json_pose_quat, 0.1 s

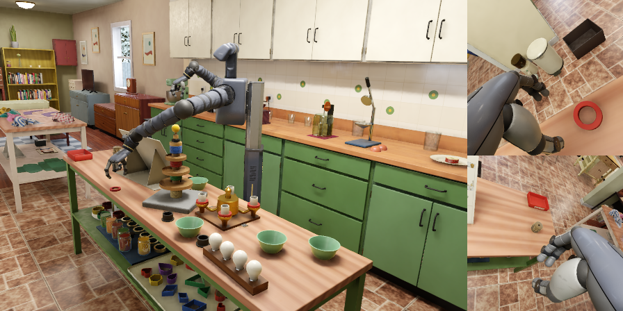R 429 -210 443, 0 0 -100, 98 21 0, 25, tips 15 27 125, 24 66 125, 6 67 125, -10 41 66, -22 39 59. L 567 521 96, 0 0 -100, -69 -72 0, 67, tips 15 -6 125, 24 -87 125, 6 -88 126, -10 -40 66, -22 -39 59. Base. Camera -164 2148 663, 8 -96 -26, -100 -9 3
{"right": {"position": [0.429, -0.210, 0.443], "rotation": [0.000, 0.628, 0.778, 0.001], "gripper": 0.025, "thumb": [0.015, 0.027, 0.125], "index": [0.024, 0.066, 0.125], "middle": [0.006, 0.067, 0.125], "ring": [-0.010, 0.041, 0.066], "little": [-0.022, 0.039, 0.059]}, "left": {"position": [0.567, 0.521, 0.096], "rotation": [0.001, -0.928, 0.373, 0.003], "gripper": 0.067, "thumb": [0.015, -0.006, 0.125], "index": [0.024, -0.087, 0.125], "middle": [0.006, -0.088, 0.126], "ring": [-0.010, -0.040, 0.066], "little": [-0.022, -0.039, 0.059]}, "base": [0.000, 0.000, 0.000]}

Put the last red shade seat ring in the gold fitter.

{"right": {"gripper": 0.024, "ring": [-0.010, 0.041, 0.065], "little": [-0.021, 0.039, 0.059]}, "left": {"position": [0.579, 0.507, 0.076], "rotation": [0.003, -0.896, 0.444, -0.001]}}
